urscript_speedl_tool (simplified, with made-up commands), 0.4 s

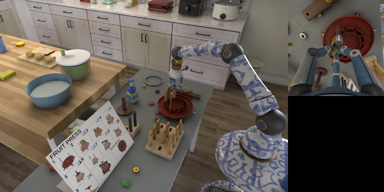R 195 774 1103, 2 100 5, 7 4 -100, 3, tips 0 -14 146, 5 5 145, -7 5 144. Base. Camera 1703, -1 61 79, 100 1 0

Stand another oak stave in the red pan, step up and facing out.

speedl(in_tool([0.001, 0.000, -0.002, 0.00, 0.00, 0.00]), a=5)
rq_move(240)
set_thumb([0.000, -0.043, 0.017])
set_index([0.040, 0.032, 0.024])
set_middle([-0.042, 0.026, 0.024])
set_base([0.000, 0.000, 0.000])
